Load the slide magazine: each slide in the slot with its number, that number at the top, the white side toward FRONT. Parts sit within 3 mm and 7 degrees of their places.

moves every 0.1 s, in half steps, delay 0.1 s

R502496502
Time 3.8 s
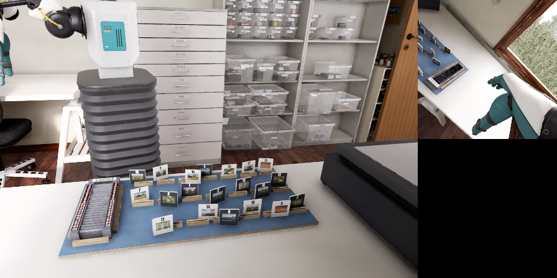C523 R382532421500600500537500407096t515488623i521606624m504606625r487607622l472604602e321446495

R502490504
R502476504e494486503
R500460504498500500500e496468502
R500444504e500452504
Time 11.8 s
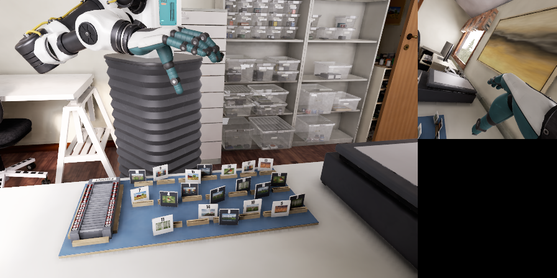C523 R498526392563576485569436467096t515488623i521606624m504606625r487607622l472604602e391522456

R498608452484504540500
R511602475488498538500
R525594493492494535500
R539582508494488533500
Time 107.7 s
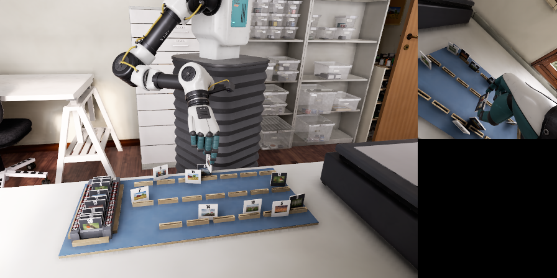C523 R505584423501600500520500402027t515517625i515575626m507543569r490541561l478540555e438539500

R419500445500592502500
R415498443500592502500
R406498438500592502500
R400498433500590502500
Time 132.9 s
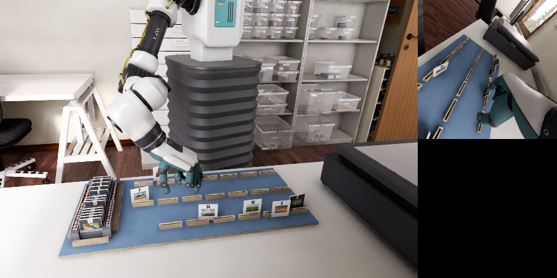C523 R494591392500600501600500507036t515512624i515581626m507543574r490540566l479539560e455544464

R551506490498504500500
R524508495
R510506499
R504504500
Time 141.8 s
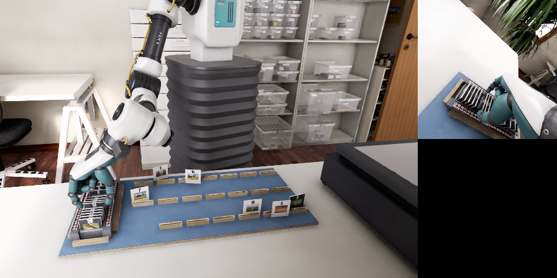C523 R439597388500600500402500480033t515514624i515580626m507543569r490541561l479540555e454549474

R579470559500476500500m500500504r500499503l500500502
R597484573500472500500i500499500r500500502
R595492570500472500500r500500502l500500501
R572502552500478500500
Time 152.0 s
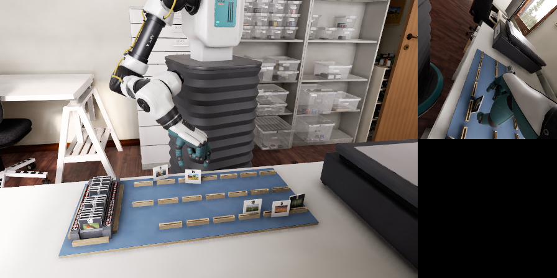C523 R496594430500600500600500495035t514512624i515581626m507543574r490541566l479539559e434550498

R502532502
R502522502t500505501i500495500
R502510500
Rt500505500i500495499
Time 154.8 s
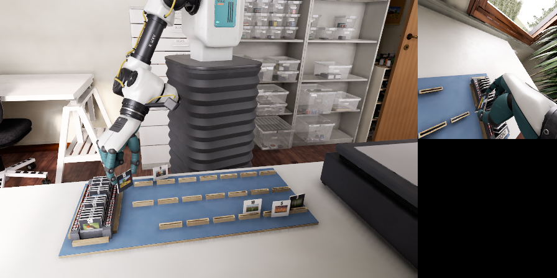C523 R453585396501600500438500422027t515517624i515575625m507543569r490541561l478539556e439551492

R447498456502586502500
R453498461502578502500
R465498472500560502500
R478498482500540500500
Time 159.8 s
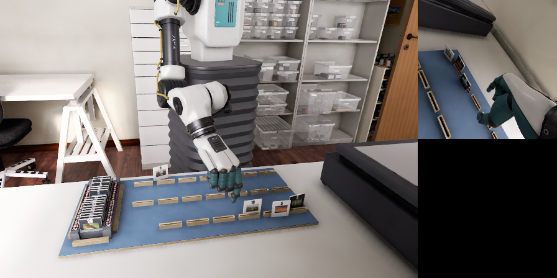C523 R517591391499600500570500429035t515512624i515581625m507543574r490541566l479539560e476556483

R606496510500416498500
R606496510500416498500
R602498510500418500500
R594498509500426500500
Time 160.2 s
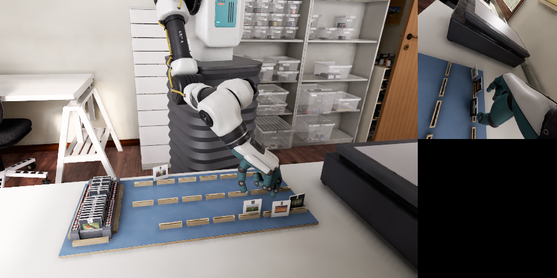C523 R539592392500600500598500481035t515512624i515581625m507543574r490541566l479539560e490549471

R567500508500446498500
R539502506500468498500
R516506502500486500500
R508506499
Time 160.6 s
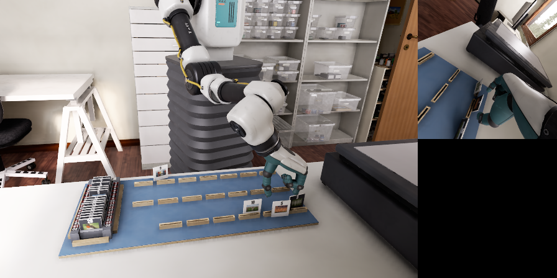C523 R552593393500600500599500515035t515512624i515581625m507543574r490541566l479539560e502538461

R504504500
R504502502
hold
hold
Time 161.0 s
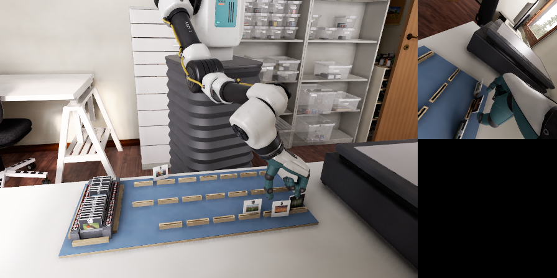C523 R552594393500600500599500516035t515512624i515581625m507543574r490541566l479539560e503536460

hold
R498512502
R498528502
R498530502
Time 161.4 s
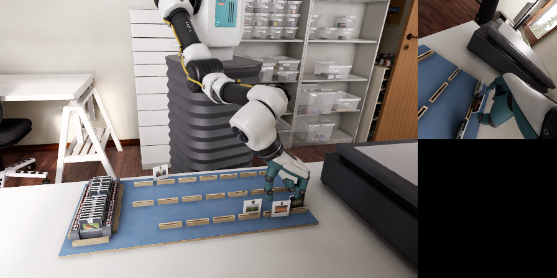C523 R552596393500600500599500516035t515512624i515581625m507543574r490541566l479539560e503536459

R500520502t500505500i500495500
R500508504
Rt500505500i500495500
Rt500504500i500497500
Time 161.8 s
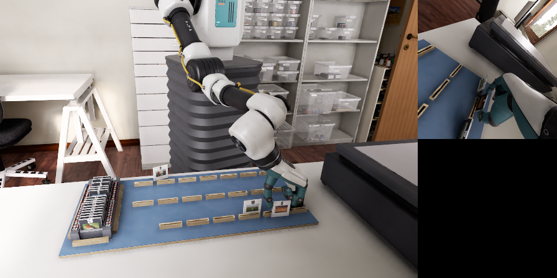C523 R552601393500600500599500515029t515516624i515577625m507543574r490541566l479539560e503535458

Rt501502500i501497500
Rt501503500i501496500m500500498r500500498l500500498
R500494502t501504500i501495500m500500497r500500497
R500474502m500500497l501500497
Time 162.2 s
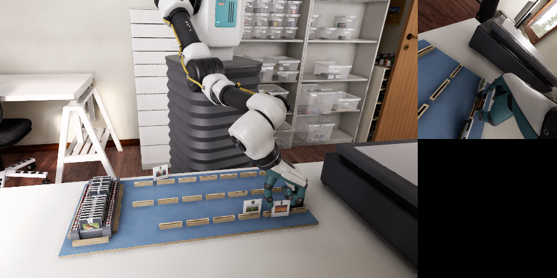C523 R552600393500600500599500515027t515517624i515575626m507543573r490541565l478539559e503535459

R500452502t500505499i500495499m500500497r500500497
R498428502500504500500r500501498l500501498
R489420505500510500500m500501498r500501498
R459440507500532500500t500505500
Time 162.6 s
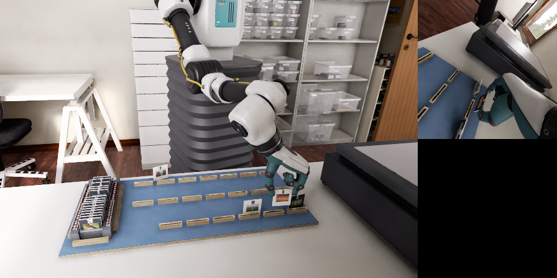C523 R552590393500600500599500514027t515517624i515574625m507543569r490541561l479540556e502537460

R427474510500554500500
R405494515500572500500
R393496516500582500500
R389498515500586500500
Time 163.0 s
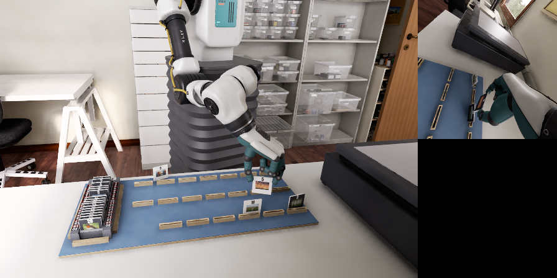C523 R536585395500600500596500473027t515517625i515574625m507544568r490541561l478540555e492548471

R389498515500586500500
R393498514500582500500
R395498516500582502500
R397498514500580502500
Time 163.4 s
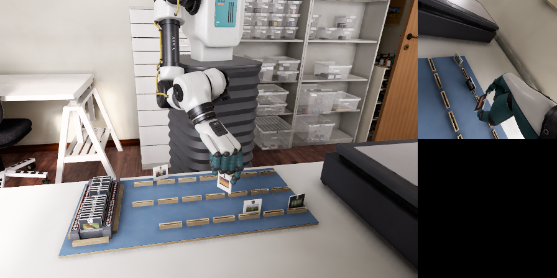C523 R513585398500600500564499423027t515517625i515574625m507544568r490541561l478540555e475557487

R399498514500580500500
R397498514500580500500
R397498514502580502500
R399498512502580502500
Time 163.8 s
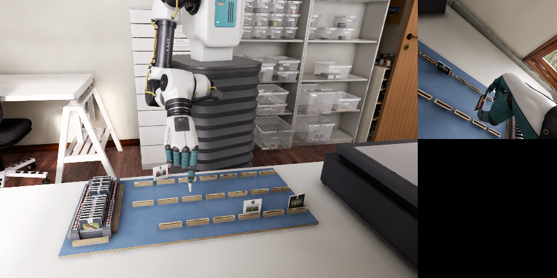C523 R492584401501600500512499401027t515517625i515574625m507544568r490541561l478540555e464559496

R395500512500582502500
R393500514500584502500
R389500515502586502500
R387500513502588502500
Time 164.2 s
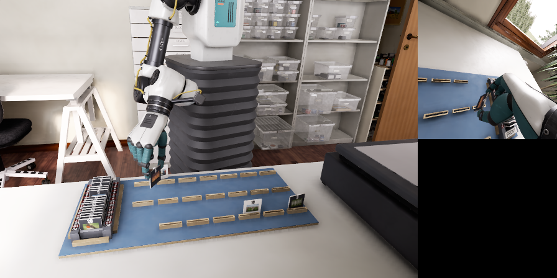C523 R469584404501600499454500411027t515517625i515574625m507544568r490541561l478540555e453558499

R385500513502590502500
R389500513502588502500
R397498514502582502500
R419498511502564502500
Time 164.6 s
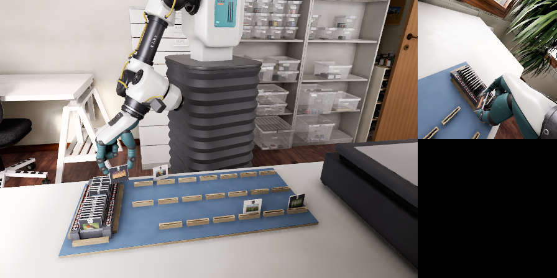C523 R446585406501600499411501454027t515517625i515574625m507544568r490541561l478540555e441552493

R443498509502544502500
R470502505500524502500
R488504503
R496506502
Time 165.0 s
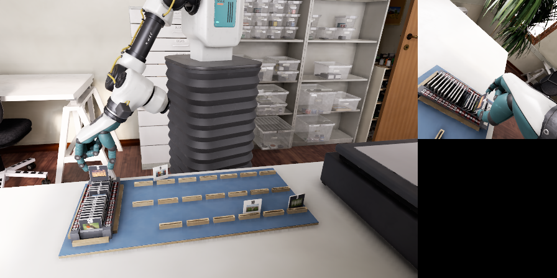C523 R435585408500600499402500481027t515517625i515574625m507544568r490541561l478540555e434548489

R498504502
hold
hold
hold
R500512504
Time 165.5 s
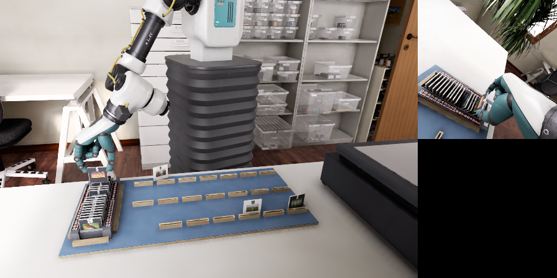C523 R435586408500600500402500481027t515517625i515574625m507544568r490541561l478540555e434548489

R501528506
R501538506
R500538504
R502536502
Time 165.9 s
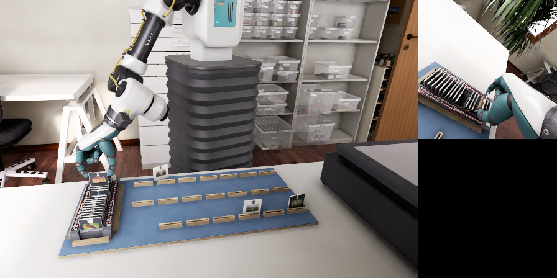C523 R435592409500600500402500481027t515517625i515574625m507544568r490541561l478540555e436549491

R502532500
R502524500t500501500i500502500m499500506r500499505l501498503
R500512502t500498500
R502506502t500498500m500500502
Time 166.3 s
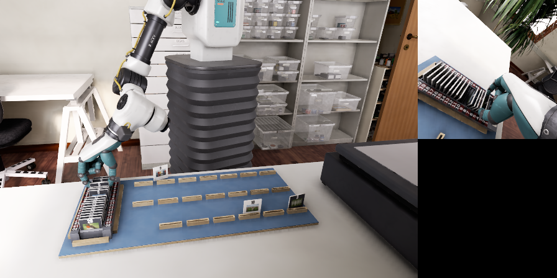C523 R435599409500600500402500481022t515521624i515571625m506544570r490541562l478540556e439551492

Rm500500501l500500501
Rl500501501
hold
Rt500492500i500507500m500500501
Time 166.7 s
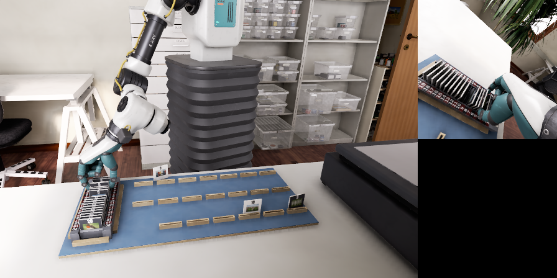C523 R435600409500600500402500481025t515519624i515574625m506544574r490540566l479539559e439551492

R502496502t500491500
R502492500t500492500
R502490500t500498500
R502490500t500501500
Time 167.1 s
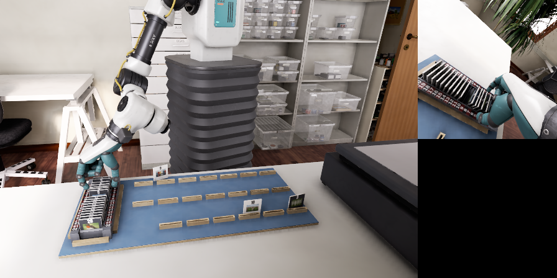C523 R435599409500600500402500481037t515510624i515581625m506544574r490540566l479539559e439551492

Rt500502500
hold
hold
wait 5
R502476502
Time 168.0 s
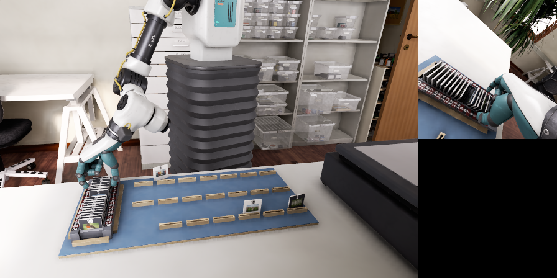C523 R435599409500600500402500481035t515512624i515581625m506544574r490540566l479539559e439551492

R510460501500492500500
R552462498500462500500
R598476495500430500500
R624484494500412500500
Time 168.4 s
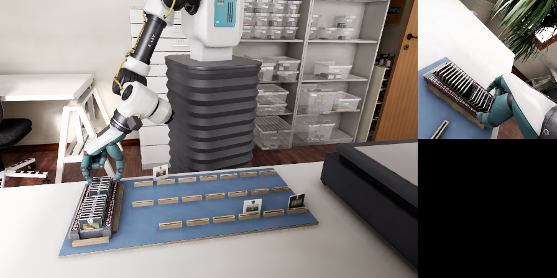C523 R441593408500600500407500464035t515512624i515581625m506544574r490540566l479539559e438551493

R626490493500410500500
R622494494500410500500
R618496492500412500500
R614496493498416498500
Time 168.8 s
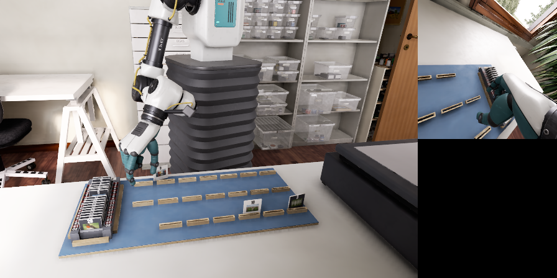C523 R467591407500600500447500415035t515512624i515581625m506544574r490540566l479539559e451558501

R614498493498418498500
R610498493500420498500
R610498491500420500500
R606498492500422498500
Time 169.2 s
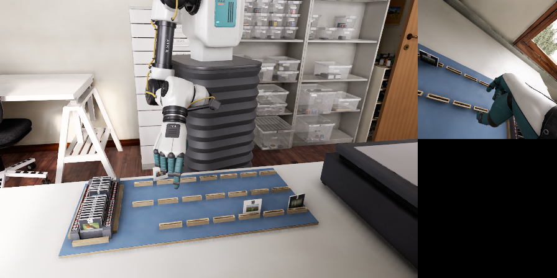C523 R490591405500600500503500400035t515512624i515581625m506544574r490540566l479539559e463560504

R606498494500422498500
R608498496500422498500
R610498495500420500500
R614498493502418500500
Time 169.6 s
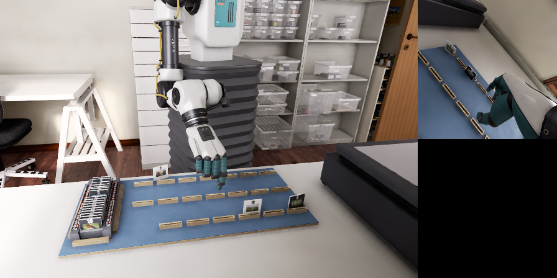C523 R511591404500600500555500417035t515512624i515581625m506544574r490540566l479539559e473560498

R616498493502416500500
R620498494502412498500
R622498494502410498500
R616496495500416498500
